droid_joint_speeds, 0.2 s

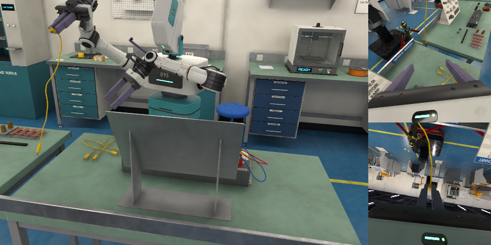R joints 129 30 -81 69 -100 68 -151, 658 -146 604, 90 23 -37, -26 96 -3, 12. L joints 105 23 -80 115 -114 73 63, 489 -65 295, 63 -44 -65, -57 -82 0, 108. Torso joints 361. Base. Camera 1427 778 725, -82 -42 -39, -47 88 3

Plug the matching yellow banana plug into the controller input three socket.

[0.03, -0.05, 0.02, -0.11, 0.03, 0.03, -0.06, 1.00, 0.00, 0.00, 0.00, 0.01, 0.00, 0.00, 0.00, 0.15, 0.000, 0.000, 0.000, 0.00]
